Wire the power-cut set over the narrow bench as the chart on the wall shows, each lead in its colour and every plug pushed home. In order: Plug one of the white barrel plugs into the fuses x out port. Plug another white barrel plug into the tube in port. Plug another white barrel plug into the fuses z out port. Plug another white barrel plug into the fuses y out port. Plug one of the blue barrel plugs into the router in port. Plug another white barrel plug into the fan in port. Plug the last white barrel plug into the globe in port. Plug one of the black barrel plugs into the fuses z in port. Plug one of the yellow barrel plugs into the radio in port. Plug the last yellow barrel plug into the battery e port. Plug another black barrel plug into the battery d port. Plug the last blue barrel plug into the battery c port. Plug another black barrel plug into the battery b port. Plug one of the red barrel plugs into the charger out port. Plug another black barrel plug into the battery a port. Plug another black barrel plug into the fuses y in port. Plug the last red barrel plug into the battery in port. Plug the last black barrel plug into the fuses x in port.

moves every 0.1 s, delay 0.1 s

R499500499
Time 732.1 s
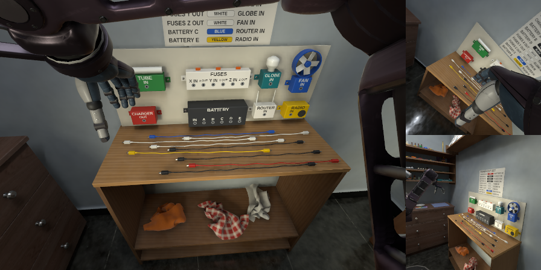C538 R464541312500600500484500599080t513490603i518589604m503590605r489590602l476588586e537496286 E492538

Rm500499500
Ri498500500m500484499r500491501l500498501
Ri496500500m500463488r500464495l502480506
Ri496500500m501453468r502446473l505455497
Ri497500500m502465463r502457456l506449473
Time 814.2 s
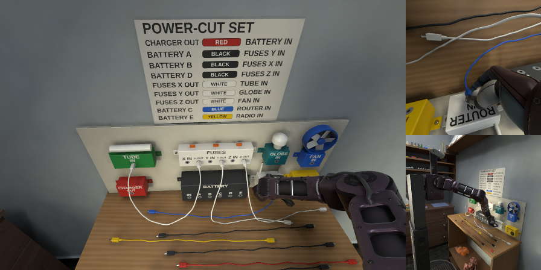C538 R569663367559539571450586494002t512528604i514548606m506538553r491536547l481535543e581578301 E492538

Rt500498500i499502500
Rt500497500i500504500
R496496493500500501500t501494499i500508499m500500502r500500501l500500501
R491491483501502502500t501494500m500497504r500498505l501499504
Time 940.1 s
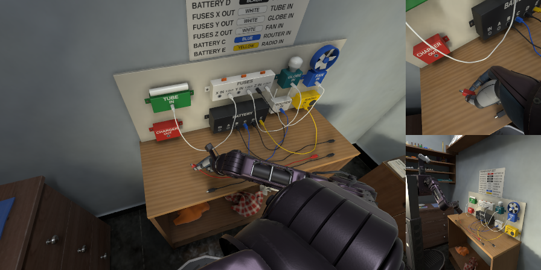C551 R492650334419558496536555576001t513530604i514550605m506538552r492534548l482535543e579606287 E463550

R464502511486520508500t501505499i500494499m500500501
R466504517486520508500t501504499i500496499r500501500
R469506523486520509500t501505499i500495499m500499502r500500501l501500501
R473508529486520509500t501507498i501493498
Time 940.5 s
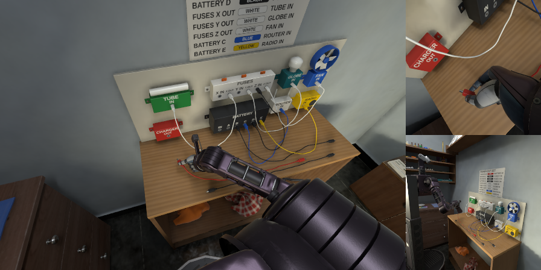C551 R478652341414549509547572551002t513530604i513551605m506538553r492535548l482535543e561616288 E463550

R476510535486520508500t501508497i501492497m500500501
R480511539487519507500t502509497i502490496m500501500r500501500e459504518
R484511541489517507500t502510497i502490496m500501499r500501499l500500499e463499521
R488510537492512505500t502511496i502489496
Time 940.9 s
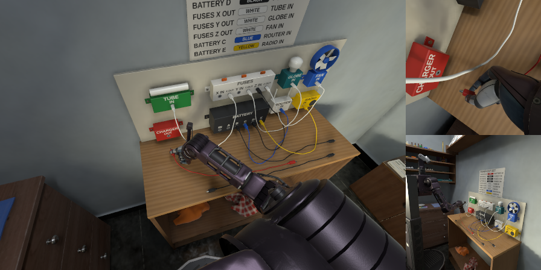C551 R469656358413542524547585521001t514530604i514550605m506538554r492536548l482535543e545619294 E463550

R491508530496507503500m500500499
R494504519
R497501509500501500500
Rt501509497i501491497
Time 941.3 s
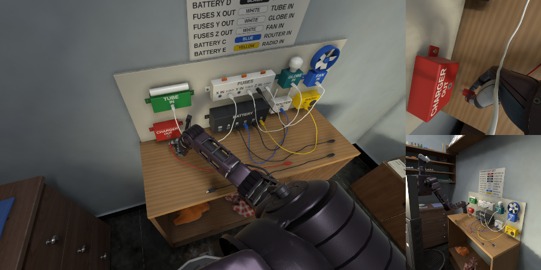C551 R466658365413542526547587517001t514530604i514550605m506538553r492536547l482535543e538617299 E463550

Rt500505499i500495499
Rt500504499i500496499m500500501r500500501l500500501
Rm500499502
R500500499r500499502l500499502
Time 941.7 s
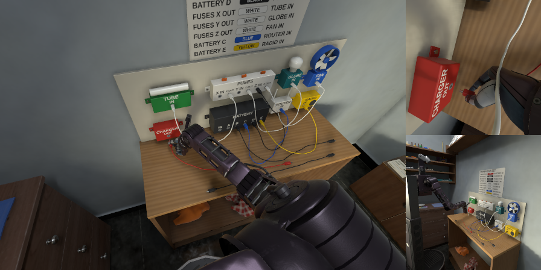C551 R466658365413542526547587517001t513530604i513551605m506537554r492536549l482534544e537617299 E463550

Rt501505499m500500502
R500500498
R500500498
hold
hold
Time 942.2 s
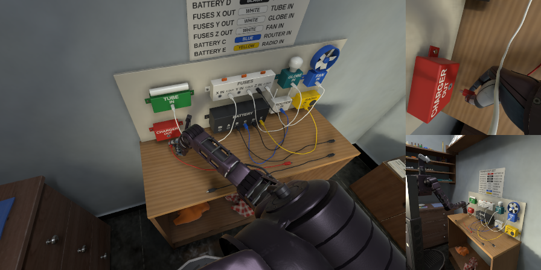C551 R467658365413542526547587517001t513530605i513551605m506537556r492535549l482534545e538617298 E463550

R497498506500503499500
R495497513499505499500
R494498513
R496499509500502500500
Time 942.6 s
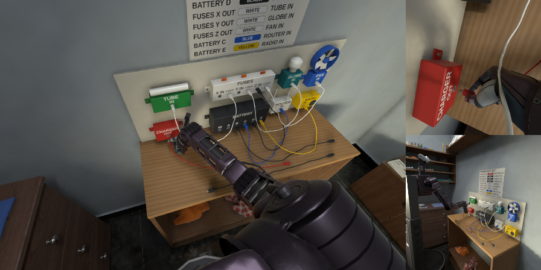C551 R465658369415543530548586514001t513530605i513551605m506537556r492535549l482534545e534616301 E463550

R497499506
R498499505
R499499503
R499499502
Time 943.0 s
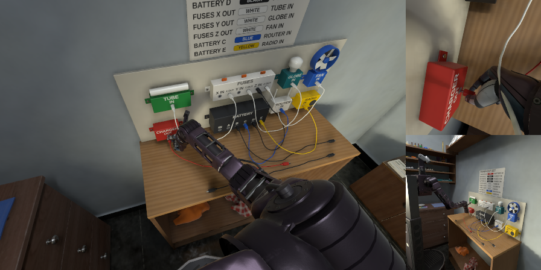C551 R464658372415543530548586514001t513530604i513551605m506537556r492535549l482534545e532615302 E463550

Rt502505498i501493498
Rt502507498i501492497
Rt502508498i501491497m500500499r500501499l500501499
Rt503509497i502490496m500500498r500501498
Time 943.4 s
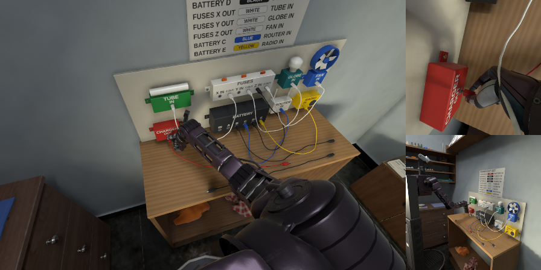C551 R464658372415543530548586514001t513530604i513550605m506537555r492535549l482534545e532615302 E463550

Rt503510497i502489497l500501498
Rt504519492i504481492l501500499
R498498500499501500500t505529485i506471484
R498497501497502499500t505532483i507469482
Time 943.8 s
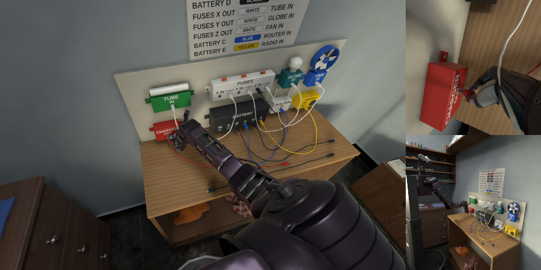C551 R464658372415543530548586514000t513531604i513550605m506537554r492536548l482535543e532615302 E463550

R497497503495503498500m500500499
R496497504495503498500i507469481
R495497505494504498500t505532482i507469482l500501499
R495497506495503499500
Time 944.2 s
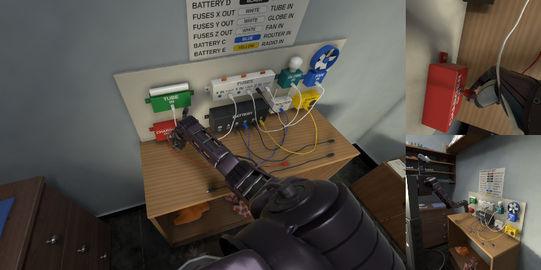C551 R463657373418548531552585504000t511532604i513550605m506537553r492536548l482535543e528613305 E463550

R495497507
R495497508
R495497508
R495497507
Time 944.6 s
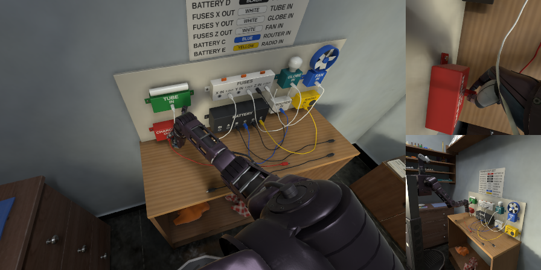C551 R463657374418549530552585502000t510533603i513551605m506537553r492536548l482536542e526612306 E463550

hold
hold
hold
R498499501504498501500t507526487i506470484r499500499
R499501499508496502500t506523489i505472487
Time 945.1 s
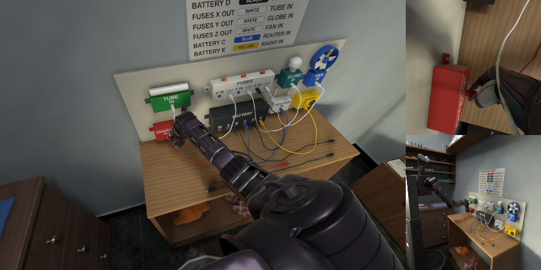C551 R463657374418548530551586505000t510534603i513552605m506537553r492536547l482536542e526612306 E463550

R501502497509496503500t506521491i505475489
R501503496507496503500t505520491i504476489
R501502497t504520491i504478490
Rt502514495i502485495r500501500
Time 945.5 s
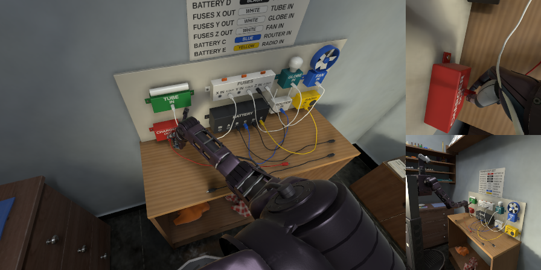C551 R464658373415543530548587513000t512532604i514550605m506537553r491536547l482536542e530614303 E463550

R500500498501500500500t502515494i502483494
Rt502517493i503482493
Rt503519492i504481492
Rt502515494i503485494
Rt501506498i501494498
R500500499t500499500i500501500
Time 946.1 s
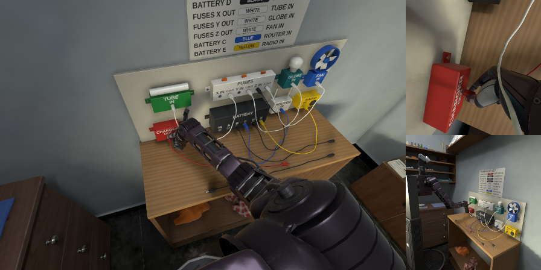C551 R464658373415543530548586514002t513530604i514551606m506537553r491537547l482536542e531615302 E463550

Rt500497500i499503500
R502499499t500496500i499505500
R509494492501498499500t500492500i499507500m500498503r500500502l500499501
R517488484502496498500t500494500i500504500m500499506r500498505l501498504e528503493
R520483469507490496500r500497504l501497504e541505487
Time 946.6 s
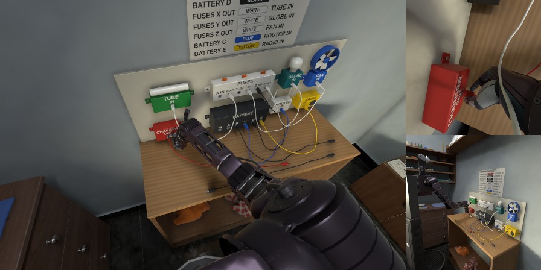C551 R468656370415543529549586516011t512523605i513557606m506536556r491536549l482534544e536615301 E463550

R518481457511483493500t500499500m499500505r500498505l500499505
R514481452514478491500m499500504r500501503
R510482453516476491500m500501503r500501503
R509485457516476491500m500500502r500500502l500500501
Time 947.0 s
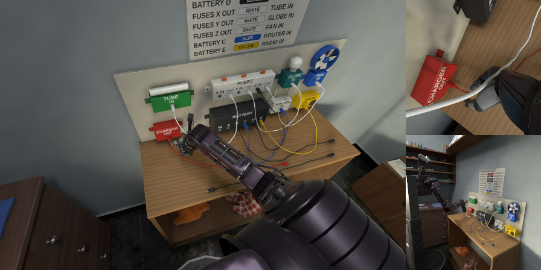C551 R474649353414548515550575544012t512522605i513557606m505536561r491535554l482533549e553616295 E463550

R510487459516476490500m500501501l500500501
R515488463516476490500m500500501e539483495
R518490466516475491500l501500501e541477498
R523491470516475491500
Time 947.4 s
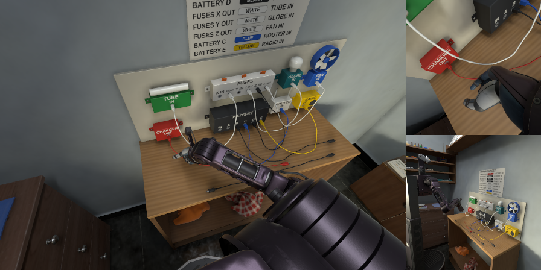C551 R481644338419558499538555574012t512522605i513557606m505536562r491534555l482533550e569610292 E463550

R527493474515476490500
R532494479515476490500
R535496482516476490500
R537499485516476491500
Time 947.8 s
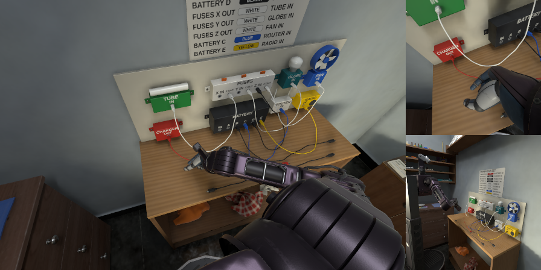C551 R492642329428568489519536591012t512522605i513557606m505536562r491534555l482533550e585596293 E463550

R538503487516476491500e532448503
R539512487515476490500
R537521487515477490500
R529532490514479491500
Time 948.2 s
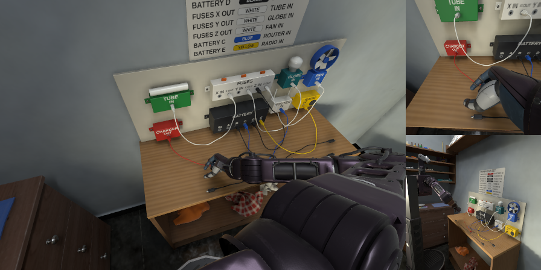C551 R508645324442580484490513599012t512522605i513557606m505536562r491534555l482533550e595579292 E463550

R518539494512483493500
R508538497507489495500
R502532499503494497500
R499519500501498499500
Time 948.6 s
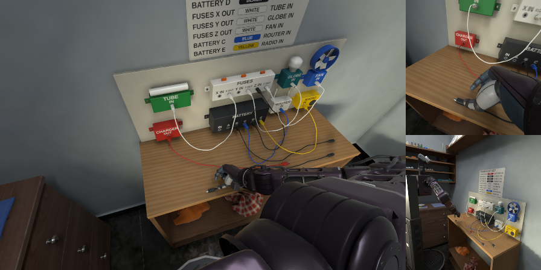C551 R515660322452586484470501595012t512522605i513557606m505536562r491534555l482533550e595585287 E463550

hold
hold
hold
R499500500
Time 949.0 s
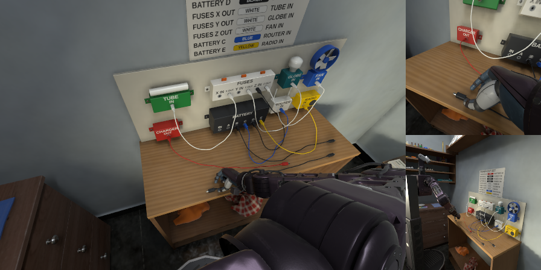C551 R515663322453587484469500595012t512522605i513557606m505536562r491534555l482533550e594587287 E463550

hold
hold
hold
hold
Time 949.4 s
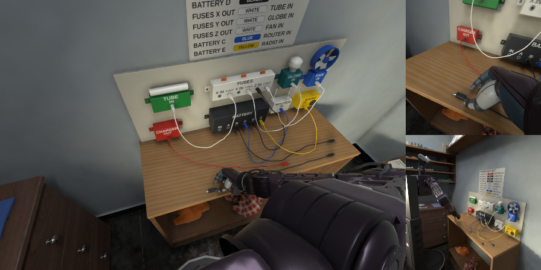C551 R515663322453587484469500595012t512522605i513557606m505536562r491534555l482533550e594587287 E463550

hold
R494509499
R489518499501500500500
R488519498
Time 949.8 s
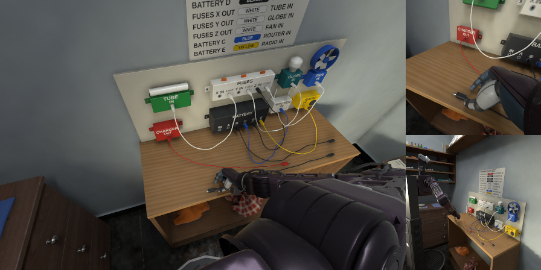C551 R514666322453587484469500595012t512522605i513557606m505536562r491534555l482533550e592591286 E463550

R491514498t500505500i500494500
R494509499
R496505500t500505500i500494500
Rt500505500i500494500
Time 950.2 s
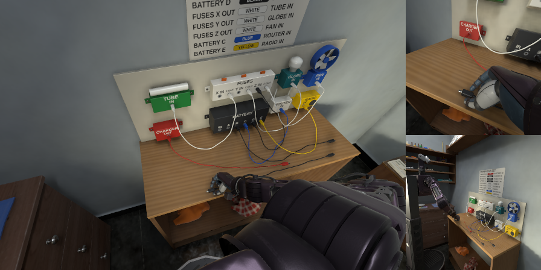C551 R511671322452587485469500595005t513526605i513552606m505536562r491534555l482533550e590595284 E463550

Rt500505500i501494500
Rt500505500i501493500
Rt500504498i501495498
Rt500509497i501491496m500500498r500500498l500500499
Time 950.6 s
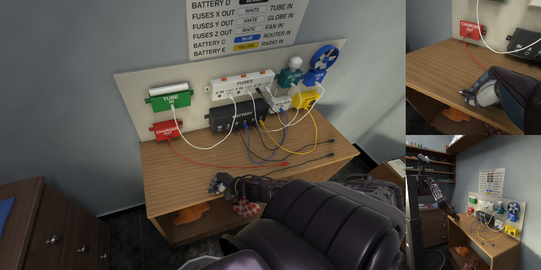C551 R511671322452587485469500595002t513527605i513548607m505536563r491534555l482533550e590595285 E463550

R499494500500501500500t501514495i502487494m500500497l500500498
R499481500500503500500i502488495r500500497e507487506
R503469503499508500500t501512496i502490496m500500497l501500498e512479505
R510462509498515501500t501508498i501494498m500500497r500500498l501500498e514477500
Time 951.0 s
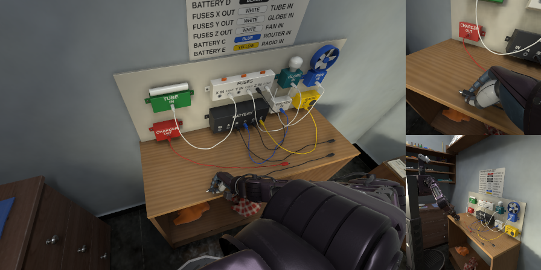C551 R511664322452587487474500597001t513528604i513548605m505536559r492534553l482533548e592591286 E463550

R517464515497521502500t501509498i501492498r500500498e514479495
R522472520497524503500t501510497i501490497m500500497r500500498l500500498e511485492
R525481524497525502500t501511497i502488496r500500498l500500498e508492491
R526489525497525502500t501512496i502487495m500500497r500500498e504499490
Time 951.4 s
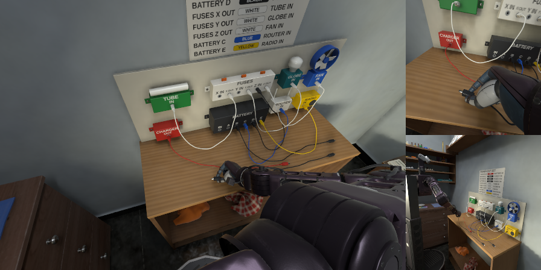C551 R518653329447585497500504600001t513528605i513548606m506537556r492534551l482533546e597585284 E463550

R525493524498525502500r500501498l500500498e502503490
R524496524498526502500r500501498e499507491
R522498523497526502500m500501499l500501499e496510494
R520499525497526502500t502511496i502490496m500501499r500501499e494513498
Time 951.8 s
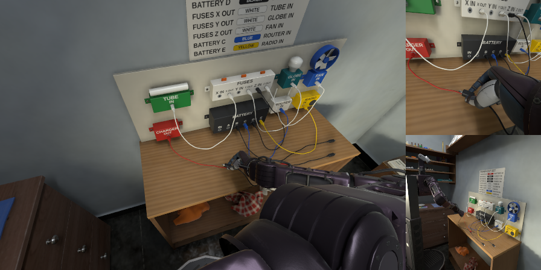C551 R528651340446583513534508594001t513528605i513548606m506537554r492535548l482533544e597587280 E463550

R518500527497525502500t501507498i501493498e491515502
R516502529498525502500t501509497i501492497l500501500e487518506
R513504531498525502500t501506498i501494498m500500501r500500501
R509506533497525502500t501507498i501493498m500500502l500500501
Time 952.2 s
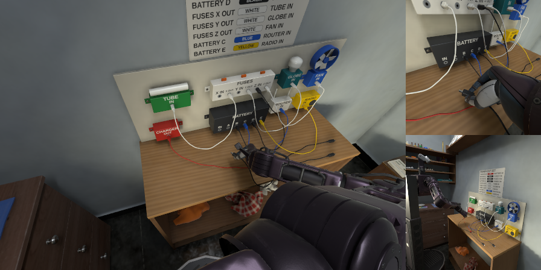C551 R536651351451583527564513576002t513528604i513548606m506538553r492535548l482535543e592594282 E463550

R505507536497526502500t501508498i501492498
R500510539497525502500t501509498i502490497
R495512540497524501500t501510497i502489496m500500499r500501499l500500499
R491513538498520501500t501512496i502488495m500500498e456521529
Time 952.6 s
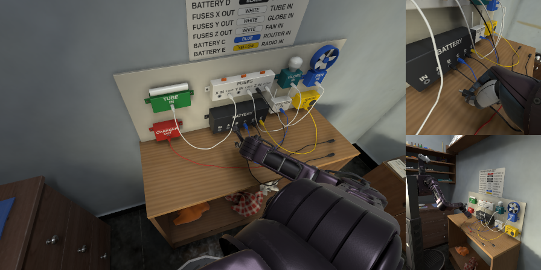C551 R537655367459583539585519548002t513528605i514548606m506538555r492535549l482534544e577605290 E463550

R489512534499515501500t501513496i502487495
R491510528500508500500
R493507518500503500500r499500499l500501500
R497503508
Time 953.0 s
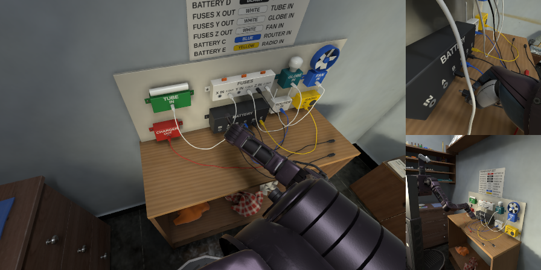C551 R534660380466583544593521532001t513529605i514548606m506538553r492536548l481535543e564609298 E463550

Rt501511497i501489496
Rt501507498i501493498
Rt501506498i501494498m500500501r500500501l501499501
Rm500500502r500499502
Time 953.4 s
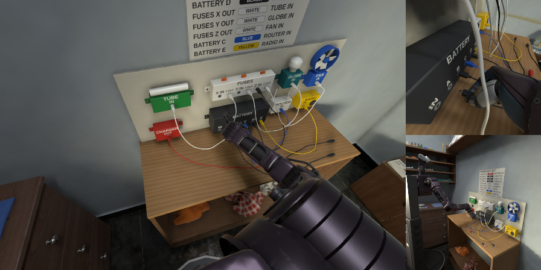C551 R533660381466583544593521532002t513528605i513549606m506538553r491536547l481535543e564609298 E463550

Rl501499502
R498499503
R495498510498501499500
R494498514
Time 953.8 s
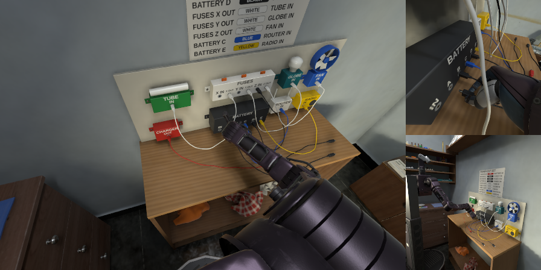C551 R533660383467583544593521531002t513528604i513549606m506538555r491535549l482534545e562609300 E463550

R495498512
R497499508
R498499505
R498499504
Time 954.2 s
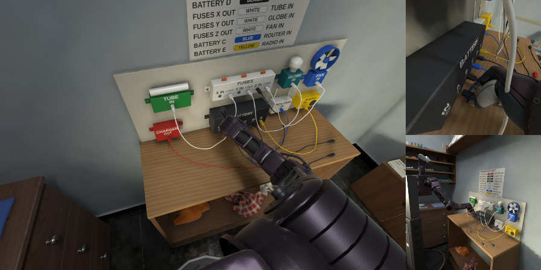C551 R531660387467584543593520531002t513528604i513549606m506538555r491535549l482534545e558609303 E463550

hold
Rt501507498i501492497m500499501
Rt502508498i502490497m500499500
Rt502509497m500500499r500500499l500500499
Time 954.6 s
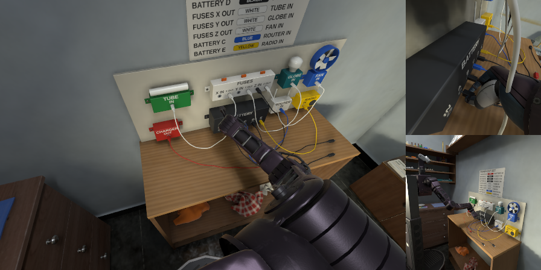C551 R531660387467584543593520530001t513528604i513549606m506537555r491535549l482534545e558609303 E463550

Rt502514496i502486495
R498499500500501500500t503523490i504476488
R497499501500502500500t505533483i507467480
R496499502499504500500i507467479m500500499r500501499l500501499
